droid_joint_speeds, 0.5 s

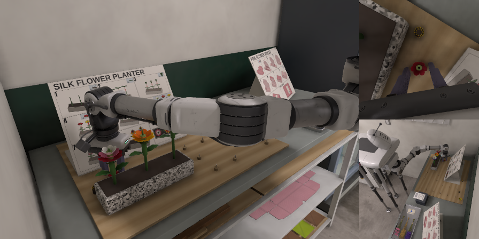R joints -79 95 95 59 83 88 71, 664 507 29, 0 0 -100, 76 65 0, 43. Torso joints 616. Base. Camera 73 671 443, 75 -52 -40, -58 -81 -4

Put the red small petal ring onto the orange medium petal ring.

[0.00, 0.00, 0.00, 0.00, 0.00, 0.00, 0.00, 0.71, 0.000, 0.000, 0.000, 0.000]
